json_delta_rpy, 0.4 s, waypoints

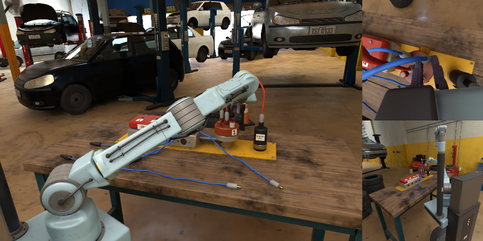R 787 -149 194, 51 50 -70, 70 -71 0, 16. Base. Camera -201 -666 529, 72 61 -33, 63 -78 -5

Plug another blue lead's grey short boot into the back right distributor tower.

{"arm": {"position": {"x": -2.4, "y": 1.6, "z": -9.9}, "rotation": {"roll": 0.0, "pitch": 0.1, "yaw": 0.0}, "grip": 0.00}}
